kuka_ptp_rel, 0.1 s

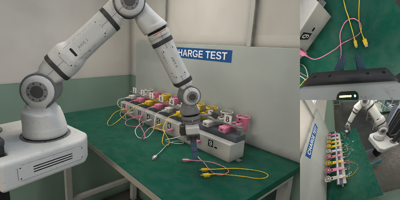R joints 41 40 111 -5 21 17, 459 -356 60, 9 -12 -99, -80 -60 0, 30. Torso joints 533. Base. Camera -308 -822 472, 72 66 -23, 68 -73 2

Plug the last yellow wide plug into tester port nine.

PTP_REL {A1 -0.03, A2 0.33, A3 -0.87, A4 -2.06, A5 1.36, A6 8.60}
